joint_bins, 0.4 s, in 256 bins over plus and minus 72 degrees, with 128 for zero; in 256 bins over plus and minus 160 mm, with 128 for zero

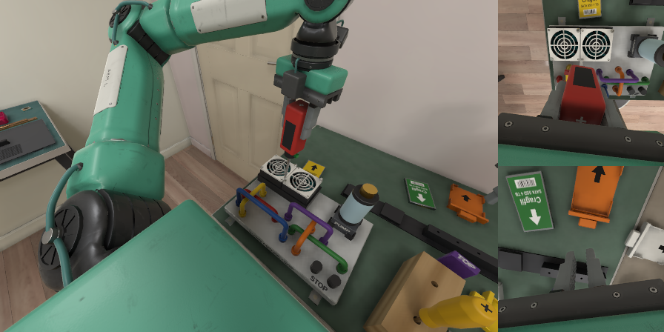R joints 101 34 -96 80 -81 92 22, 684 -207 114, 0 0 -100, 39 -92 0, 16. L joints 122 50 -88 121 121 -102 -115, 417 203 258, 0 1 -100, -16 -99 -1, 42. Torso joints 480. Base. Camera 114 55 472, 51 48 -71, 68 -73 0

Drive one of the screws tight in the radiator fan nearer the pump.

128 128 128 128 128 128 128 36 128 128 128 128 128 128 128 51 128 128 128 128
